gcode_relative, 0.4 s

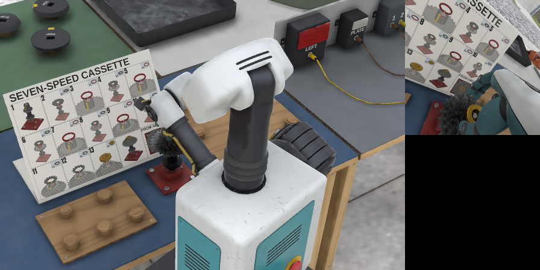R 520 -324 168, 1 -1 -100, 91 -41 2, 46, tips 14 15 125, 24 76 126, 7 76 126, -10 40 66, -21 39 59. Base. Camera -472 590 1296, 52 -56 -65, -71 -70 3

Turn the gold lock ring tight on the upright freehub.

G91 G1 X-13.1 Y-38.6 Z-0.8 A0.0 B0.0 C0.0 S42.7
M100 (base) 0.2 0.4 0.0
